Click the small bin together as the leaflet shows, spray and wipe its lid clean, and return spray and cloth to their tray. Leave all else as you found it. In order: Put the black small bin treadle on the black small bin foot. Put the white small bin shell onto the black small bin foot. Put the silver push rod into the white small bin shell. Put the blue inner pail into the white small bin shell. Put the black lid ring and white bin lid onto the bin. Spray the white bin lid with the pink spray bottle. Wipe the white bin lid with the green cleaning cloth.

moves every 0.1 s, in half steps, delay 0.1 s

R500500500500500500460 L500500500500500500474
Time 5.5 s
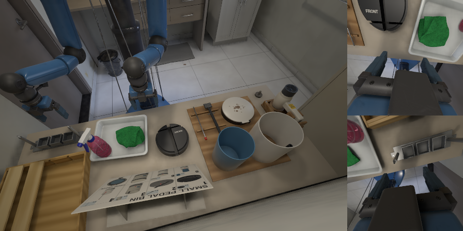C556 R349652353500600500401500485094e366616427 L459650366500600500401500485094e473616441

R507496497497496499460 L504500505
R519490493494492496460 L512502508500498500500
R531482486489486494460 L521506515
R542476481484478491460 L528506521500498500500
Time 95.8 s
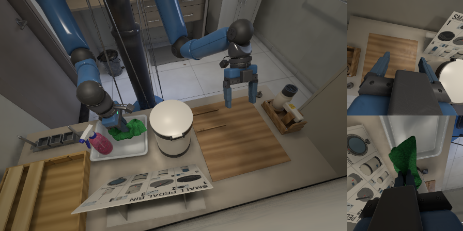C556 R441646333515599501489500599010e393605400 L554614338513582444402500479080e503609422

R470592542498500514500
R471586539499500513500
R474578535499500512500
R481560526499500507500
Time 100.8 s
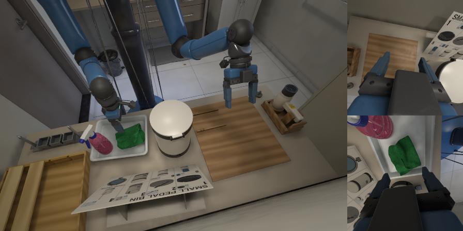C556 R431655347500600499488501599089e388612413 L554614338513582444402500479080e503609422

hold
hold
hold
hold
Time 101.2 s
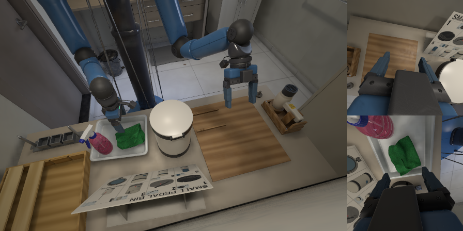C556 R431655347500600499488501599089e388612413 L554614338513582444402500479080e503609422

done
